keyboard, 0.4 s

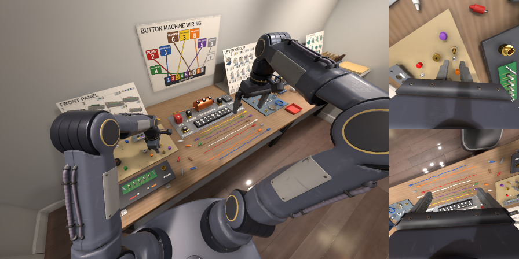R 222 349 423, 0 100 0, -95 0 -31, 110. L -213 646 411, 0 100 0, 2 0 -100, 26. Base. Camera 704, 0 76 66, 100 0 0

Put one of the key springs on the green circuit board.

L> d1 f24 s1 e4
